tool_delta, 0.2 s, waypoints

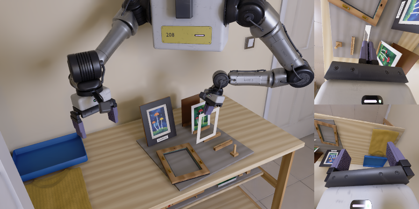R -194 374 595, 2 100 -3, -73 -1 -68, 94. L 205 621 1047, -34 93 -11, -53 -9 85, 1. Base. Camera 854, -3 47 88, 100 7 0

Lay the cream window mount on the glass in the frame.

R500500500 L548508518492501495499 B500500500
